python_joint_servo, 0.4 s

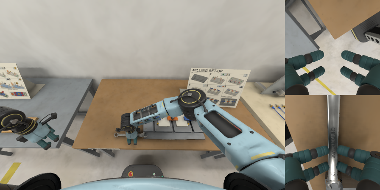R joints 75 -5 -120 83 78 -65 97, 331 58 0, 0 -8 -100, 100 -2 0, 10, tips 19 -12 107, 19 14 108, -19 14 108, -19 -13 108. L joints 82 115 -100 129 -99 75 -110, 273 450 161, 0 1 -100, -58 -82 -1, 29, tips 19 23 109, 19 -23 109, -19 -23 109, -19 23 109. Torso joints 821. Base. Head 0 50. Camera 130 3 667, 64 0 -76, 0 -100 0
right.servo_j([1.312, -0.087, -2.098, 1.450, 1.354, -1.135, 1.686])
right.gripper.move(0.010)
right.move_thumb(0.019, -0.012, 0.107)
right.move_index(0.019, 0.014, 0.108)
right.move_middle(-0.019, 0.014, 0.108)
right.move_ring(-0.019, -0.013, 0.108)
left.servo_j([1.437, 2.003, -1.744, 2.255, -1.725, 1.304, -1.917])
left.gripper.move(0.029)
left.move_thumb(0.019, 0.023, 0.109)
left.move_index(0.019, -0.023, 0.109)
left.move_middle(-0.019, -0.023, 0.109)
left.move_ring(-0.019, 0.023, 0.109)
torso.move(0.821)
base.move(0.000, 0.000, 0.000)
head.move(-0.001, 0.868)

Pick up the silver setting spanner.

right.servo_j([1.319, -0.083, -2.093, 1.462, 1.356, -1.139, 1.689])
right.gripper.move(0.000)
right.move_thumb(0.019, -0.001, 0.098)
right.move_index(0.019, -0.006, 0.090)
right.move_middle(-0.019, -0.005, 0.091)
right.move_ring(-0.019, 0.005, 0.091)
left.gripper.move(0.030)
left.move_ring(-0.019, 0.024, 0.108)
